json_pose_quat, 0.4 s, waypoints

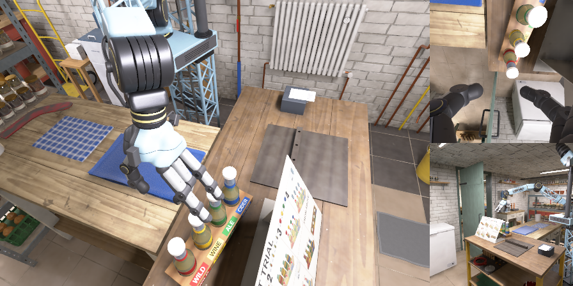R 642 718 332, 26 10 -96, -34 94 0, 62, tips 0 -43 168, 30 124 157, 0 42 171, -30 121 161. Base. Camera 743 1008 776, -47 -48 -74, -65 76 -8
{"arm": {"position": [0.642, 0.718, 0.332], "rotation": [0.140, -0.171, 0.975, 0.025], "gripper": 0.062, "thumb": [0.000, -0.043, 0.168], "index": [0.030, 0.124, 0.157], "middle": [0.000, 0.042, 0.171], "ring": [-0.030, 0.121, 0.161]}, "base": [0.000, 0.000, 0.000]}

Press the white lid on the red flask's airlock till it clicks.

{"arm": {"position": [0.639, 0.714, 0.335], "rotation": [0.135, -0.171, 0.976, 0.022], "gripper": 0.064, "thumb": [0.000, -0.045, 0.170], "middle": [0.000, 0.043, 0.173], "ring": [-0.030, 0.123, 0.158]}}
